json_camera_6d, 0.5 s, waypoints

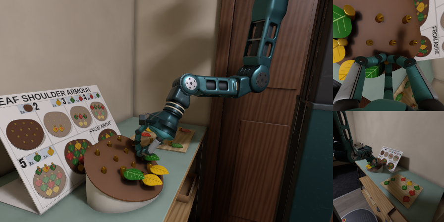R -81 120 629, -63 69 37, -9 -53 84, 9, tips 0 -15 152, 5 3 151, -15 9 152. Base. Camera 356, 5 -97 -22
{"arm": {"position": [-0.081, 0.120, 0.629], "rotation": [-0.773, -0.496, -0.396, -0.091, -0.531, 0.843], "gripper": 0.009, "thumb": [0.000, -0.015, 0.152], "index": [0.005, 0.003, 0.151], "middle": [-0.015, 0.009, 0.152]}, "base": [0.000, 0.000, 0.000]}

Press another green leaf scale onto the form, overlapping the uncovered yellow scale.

{"arm": {"position": [-0.079, 0.103, 0.629], "rotation": [-0.773, -0.496, -0.396, -0.091, -0.531, 0.842], "gripper": 0.027, "thumb": [0.000, -0.025, 0.152], "index": [0.017, 0.010, 0.151], "middle": [-0.024, 0.014, 0.152]}, "base": [0.000, 0.000, 0.000]}
